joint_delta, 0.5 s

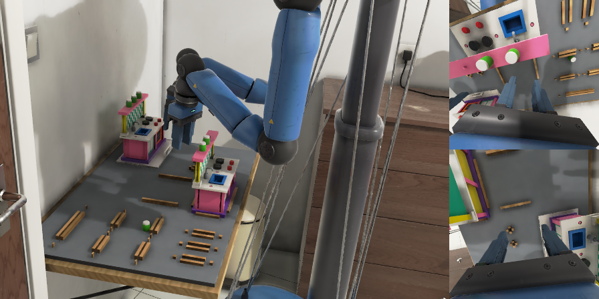R joints -5 -2 113 10 -106 98, 424 -150 923, 7 18 -98, 100 -1 7, 70. L joints -29 -5 125 1 -113 4, 359 55 968, 9 -7 -99, 43 90 -3, 34. Torso joints 763. Base. Camera 36 1354 1536, 14 -91 -40, -98 -18 7

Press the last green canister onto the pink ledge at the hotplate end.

R499500501500500501500 L671593264515491468501 B500500500
